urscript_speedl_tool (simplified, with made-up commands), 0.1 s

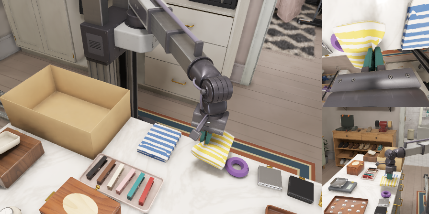R 168 604 579, 0 100 0, -93 0 37, 5. Camera 693, 3 65 76, 100 -5 0

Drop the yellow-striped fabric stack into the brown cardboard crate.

speedl(in_tool([0.000, 0.000, -0.103, 0.00, 0.00, 0.00]), a=5)
rq_move(253)
